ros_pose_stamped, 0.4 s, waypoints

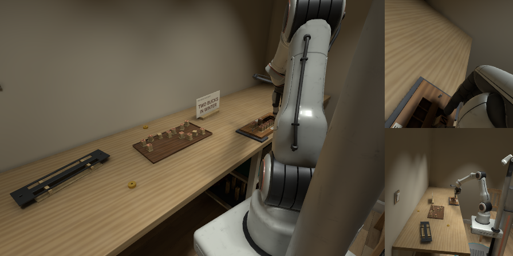R 445 -532 855, 0 -2 -100, 13 -99 2, 9, tips 21 44 177, 22 89 178, 9 61 95, -14 57 85, -31 56 77. Base. Camera -101 355 1264, 75 -48 -46, -54 -84 -2
pose: {position: {x: 0.4449, y: -0.5323, z: 0.8548}, orientation: {x: 0.998, y: 0.067, z: 0.001, w: 0.010}}
gripper: {position: 0.0093}
thumb: {thumb_x: 0.0210, thumb_y: 0.0444, thumb_z: 0.1765}
index: {index_x: 0.0219, index_y: 0.0889, index_z: 0.1778}
middle: {middle_x: 0.0092, middle_y: 0.0612, middle_z: 0.0947}
ring: {ring_x: -0.0141, ring_y: 0.0571, ring_z: 0.0850}
little: {little_x: -0.0308, little_y: 0.0557, little_z: 0.0766}
base: {forward: 0.0000, left: 0.0000, turn_left: 0.000}

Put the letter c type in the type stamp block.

pose: {position: {x: 0.4619, y: -0.4766, z: 0.8848}, orientation: {x: 1.000, y: 0.026, z: 0.002, w: 0.007}}
gripper: {position: 0.0259}
thumb: {thumb_x: 0.0210, thumb_y: 0.0344, thumb_z: 0.1765}
index: {index_x: 0.0209, index_y: 0.0988, index_z: 0.1778}
middle: {middle_x: 0.0082, middle_y: 0.0643, middle_z: 0.1021}
ring: {ring_x: -0.0141, ring_y: 0.0573, ring_z: 0.0907}
little: {little_x: -0.0298, little_y: 0.0558, little_z: 0.0806}
base: {forward: -0.0001, left: 0.0001, turn_left: 0.000}
